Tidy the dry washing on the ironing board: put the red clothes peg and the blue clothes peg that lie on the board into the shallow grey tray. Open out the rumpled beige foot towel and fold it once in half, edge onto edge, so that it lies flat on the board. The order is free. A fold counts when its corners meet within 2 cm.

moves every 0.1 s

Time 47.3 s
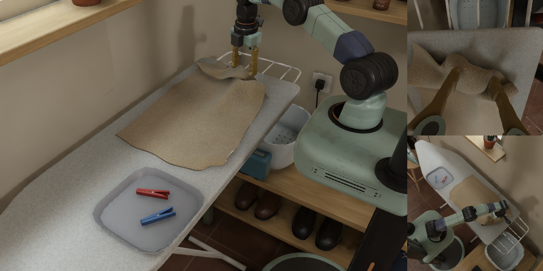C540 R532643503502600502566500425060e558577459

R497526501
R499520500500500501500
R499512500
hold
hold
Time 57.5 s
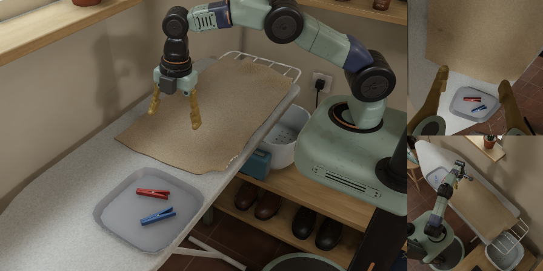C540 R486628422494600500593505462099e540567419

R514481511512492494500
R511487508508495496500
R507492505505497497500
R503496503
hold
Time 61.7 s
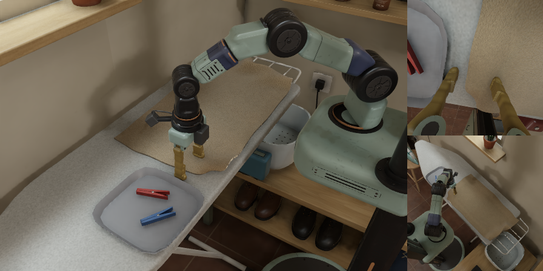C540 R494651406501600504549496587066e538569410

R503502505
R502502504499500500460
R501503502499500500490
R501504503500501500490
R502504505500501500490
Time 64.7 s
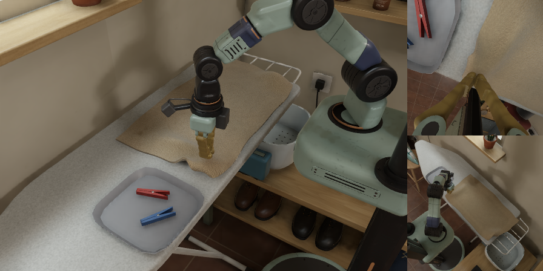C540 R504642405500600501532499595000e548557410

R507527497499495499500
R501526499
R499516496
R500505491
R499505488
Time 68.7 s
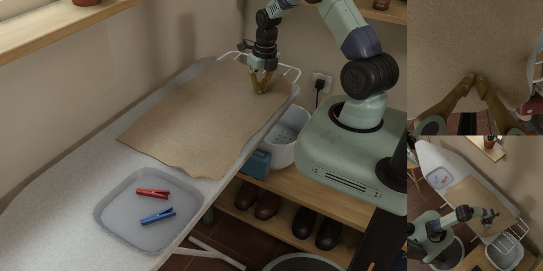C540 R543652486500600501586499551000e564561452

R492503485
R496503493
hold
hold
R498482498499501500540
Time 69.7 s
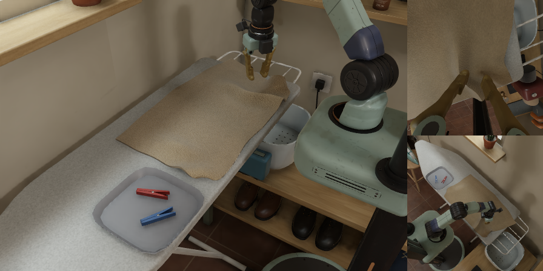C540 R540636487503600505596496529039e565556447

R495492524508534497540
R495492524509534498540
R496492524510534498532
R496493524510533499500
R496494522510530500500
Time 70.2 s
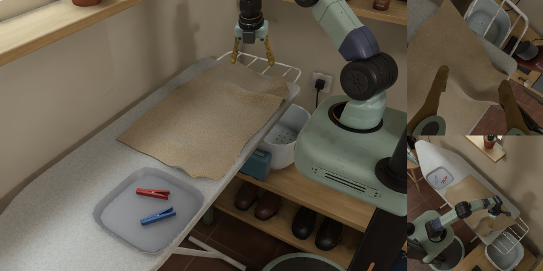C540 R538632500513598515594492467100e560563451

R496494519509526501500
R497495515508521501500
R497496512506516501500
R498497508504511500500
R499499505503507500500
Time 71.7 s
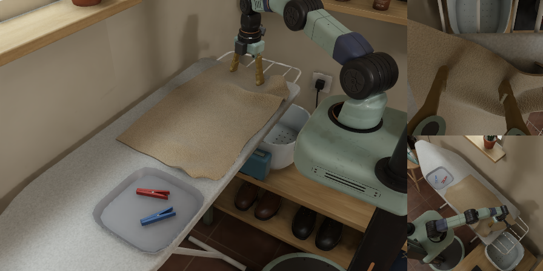C540 R535650505501600500567500426100e560580461

R502512508506495495500
R504503516512489489500
R505501522514486487500
R505501525513485489500
R505501525511486491500
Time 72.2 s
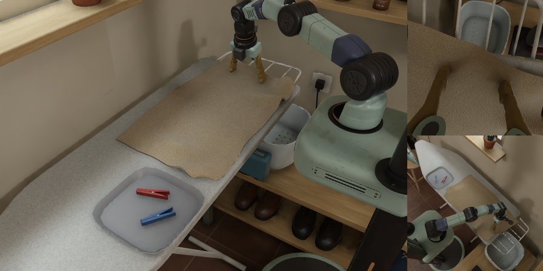C540 R537651511514597518579500439100e556583460

R505501523510486493500
R504502518507489496500
R503502514505493497500
R502502510503496498500
R501502506
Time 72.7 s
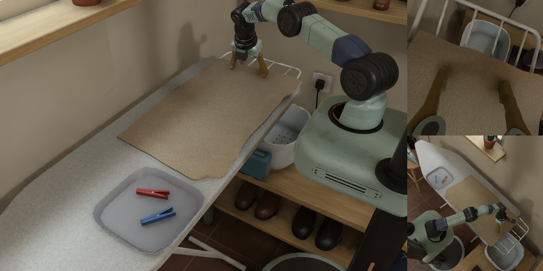C540 R538651518517593531588500453100e556583460

hold
hold
R500480499500500500500
R497460493
R490461480499500501500
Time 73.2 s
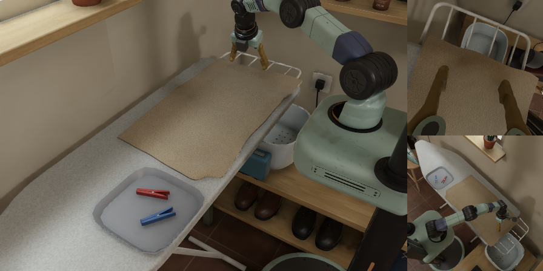C540 R537641517516594531588500453100e557577458

R484475466497501502500
R477488455496501502500
R473497450495501502500
R472501448494501503500
R472501448494501503500
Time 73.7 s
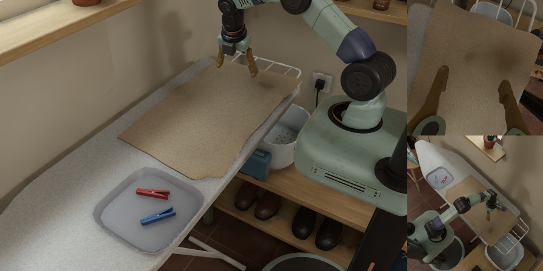C540 R525637492512596524588501452100e554564447

R472500447494501503500
R472500447494501503500
R472500447494501504500
R472500447494501504500
R472500447494501503500
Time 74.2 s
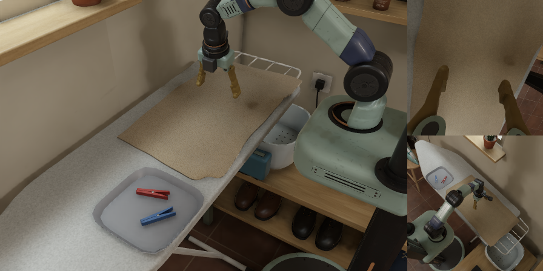C540 R510637465508599515587501450100e549561436

R472500448494501503500
R472501447493501503500
R472501447493501504500
R472500447494501504500
R472500448494501503500
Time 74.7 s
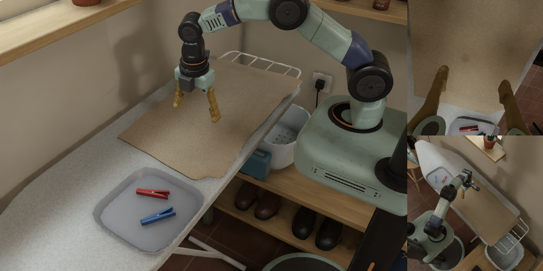C540 R496638437503600506586501448100e543563426

R473500451494501503500
R476500455495501503500
R480500463495500503500
R484500471496500502500
R489499480497500502500
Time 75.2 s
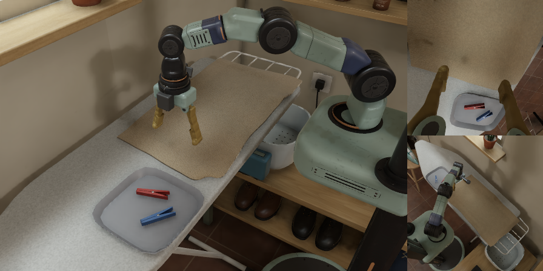C540 R486638419499600499585500447100e537572418

R493499488
R497500495
hold
R500500500
hold
R499502500
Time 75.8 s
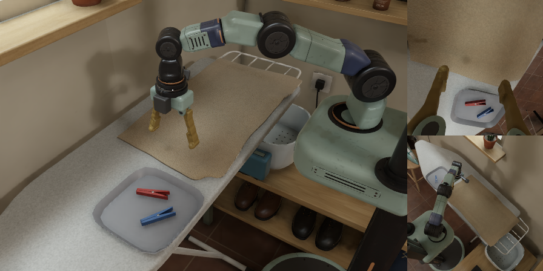C540 R484638415498600497585500448100e536574416

R497518500
R495533499
R495535499
R498527499
R508515495501498500500
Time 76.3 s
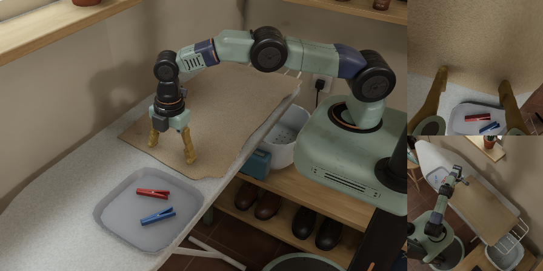C540 R483651415499600497585500448100e533581416

R517504490502496499500
R523503487502495498500
R524503486501494499500
R525503486501494499500
R525503487500494499500
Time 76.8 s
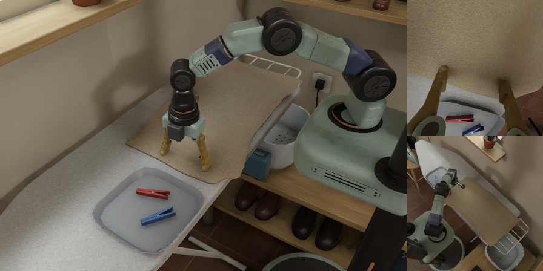C540 R492652410499600500589501455100e538569412

R521503489500495499500
R516503492500497499500
R510503495
hold
hold
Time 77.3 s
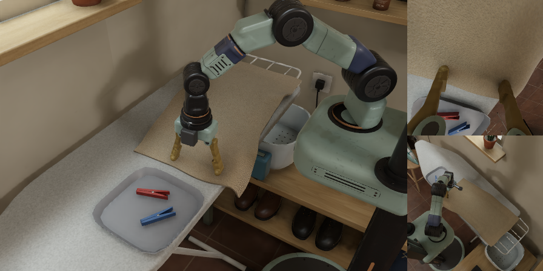C540 R498652407499600500591500459100e541565411

hold
R495503503500501499500
R487503508500502499500
R480503511500503501500
R477503513499504501500
R476503514498503501500
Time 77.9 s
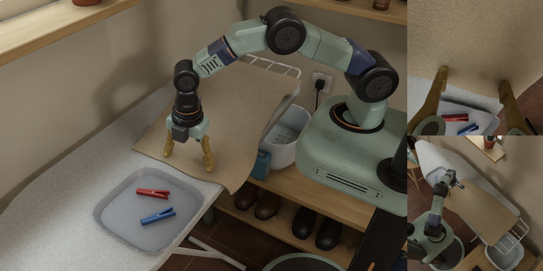C540 R492652410500600499590500456100e538571413

R477503513497503502500
R478502513495503503500
R479502513494503504500
R482502511495503503500
R487502507497502502500
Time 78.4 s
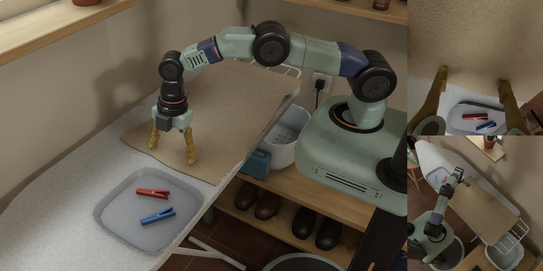C540 R482651416495599491587500451100e534580418

hold
R496503502
hold
hold
R500483502500499500490
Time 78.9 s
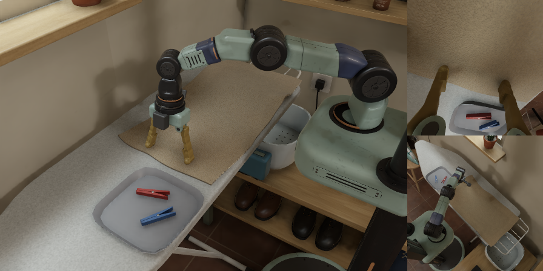C540 R481652416494599490587500450100e533582419

R502465503500496501490
R503466502502488502486
R502478501505479503500
R500488500507472504500
R497493500507468504500
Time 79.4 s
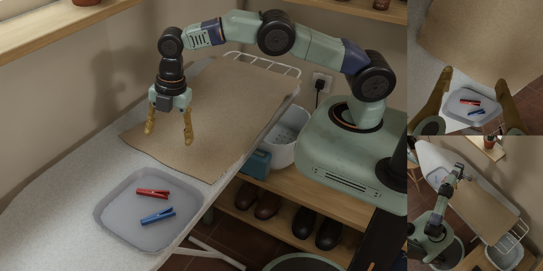C540 R481639417492599494597507476086e536573418

R497496501508467503500
R497496501508467502500
R498496500508467502500
R498496500509467501500
R498496501509467500500
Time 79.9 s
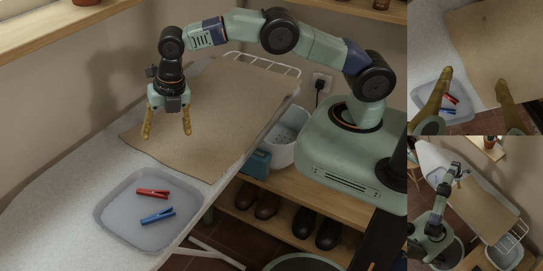C540 R480636417489599503592510537086e537571416

R497496501509468499500
R498496501508470499500
R498497500507474499500
R498497500506479498500
R499498500505484498500
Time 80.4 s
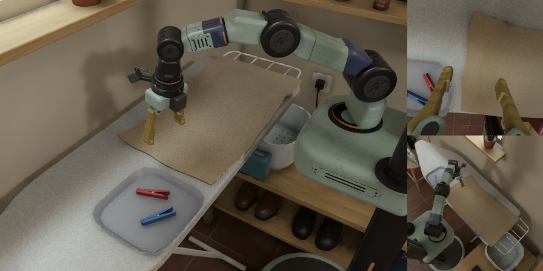C540 R479634417487599511562500578086e537572413

R499499500503489499500
R500499500501494500500
R500499501500497500500
hold
hold
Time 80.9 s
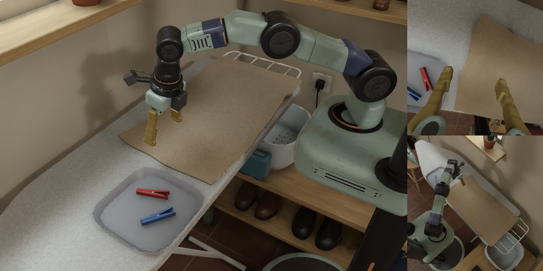C540 R478634417487598512552497585086e537572413

hold
R500513499
R499526499
R498531499
R498530499
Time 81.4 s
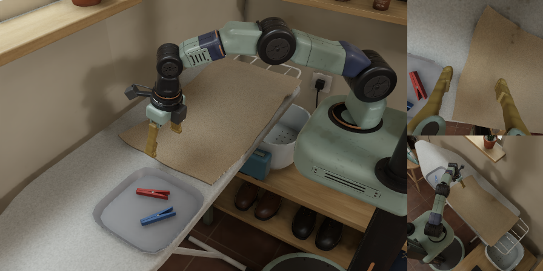C540 R478644417487598512553497585086e536575413

R499526499
R500522500
R500513500
hold
hold
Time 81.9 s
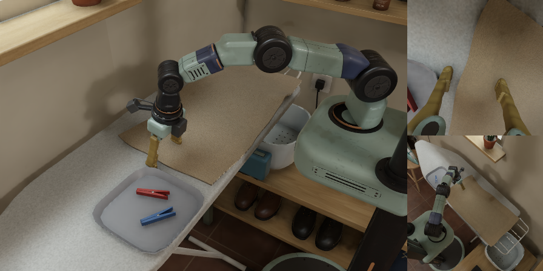C540 R478651417487598512552497585086e534579413

R501501501500500500460
R502501503500500500460
R502501504500500500460
R503501504500501500460
R502502504499501500460
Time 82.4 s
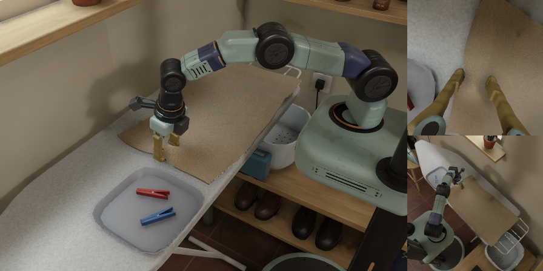C540 R479651419487598513553496585040e535578413

R500503502499500500490
R499503500499500500490
R499503501499500500490
R500503502499500500490
R501504503500500500490
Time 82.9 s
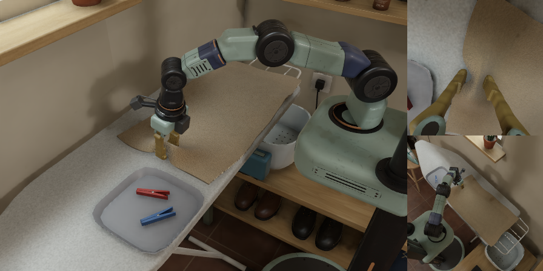C540 R479651419487598512553496585033e535577414

R502504505500500500466
R501504503
hold
hold
hold
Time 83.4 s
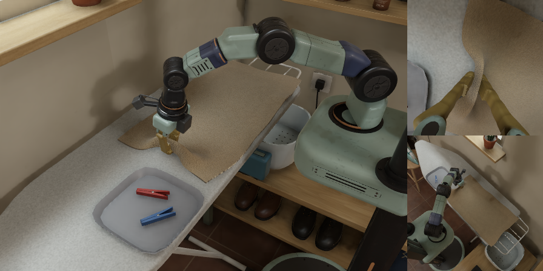C540 R480651421487598513553496585005e535576414

hold
hold
hold
R507491511491500499500
R515480522481499498500
R518476527476499501500
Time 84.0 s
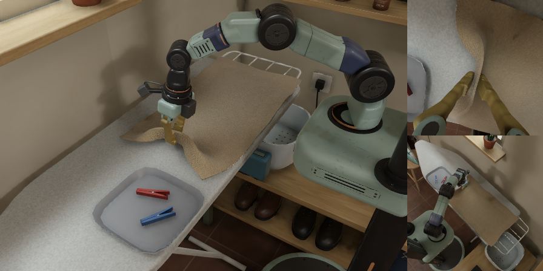C540 R484646426488599495552510585005e537571420

R519478526475499504500
R518483524473499510500
R515488522472499515500
R514491523472499517500
R515491525473500517500
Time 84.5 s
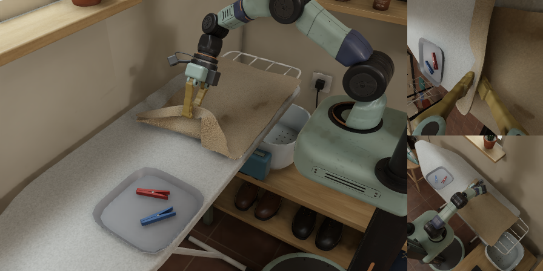C540 R493639439469580449542560568005e547567441

R517493528477500515500
R519496530482500512500
R521499533488500508500
R522501535
R524504537502499498500
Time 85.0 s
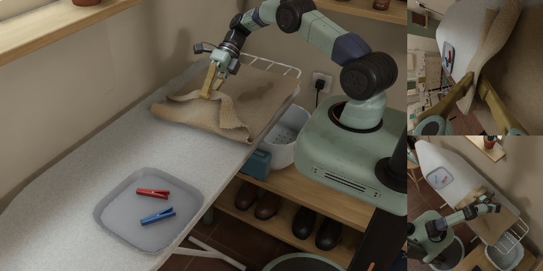C540 R503637457457560433532580551005e555580458

R524505538509499494500
R525506539517500489500
R525507539523500485500
R525507540526500483500
R525506541526500483500
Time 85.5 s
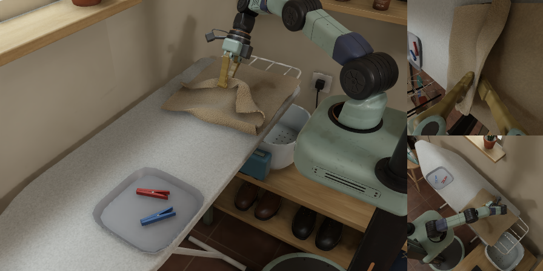C540 R517641477473586457546551573005e559580461

R525505542525500484500
R525505542523500485500
R524505540521500487500
R522506538520500490500
R518506534517500494500
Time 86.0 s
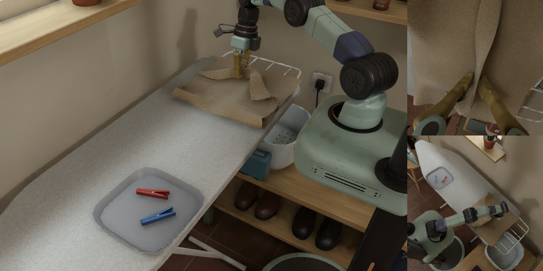C540 R528643496492599488552515584005e559577460

R515505529513500497500
R513506525510500500500
R512506523508500502500
R512506522506500503500
R512506521506500503500
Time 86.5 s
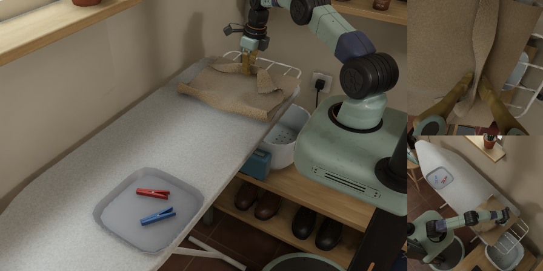C540 R536647510490599504552502585005e563577462

R509505517505500503500
R506504512504501502500
R503502507
R501501503
R500500501501500499500
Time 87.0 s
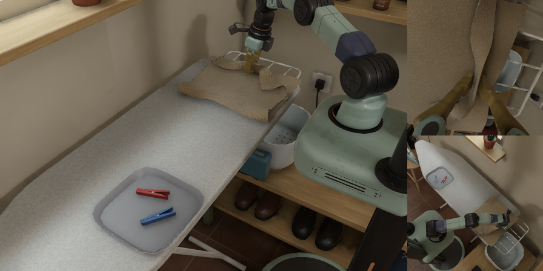C540 R538648514487599509553499585005e566578464

hold
hold
hold
R501501502500500500540
R502501504500500500540
R503501505500500500540
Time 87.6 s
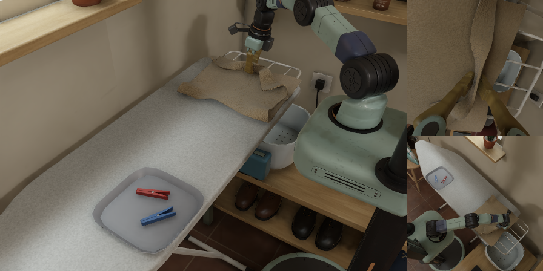C540 R538648514487599509553499585005e566579464

R504500506500500500540
R504499506501500500532
R504496506502500501500
R503491506502500501500
R503485505502500501500
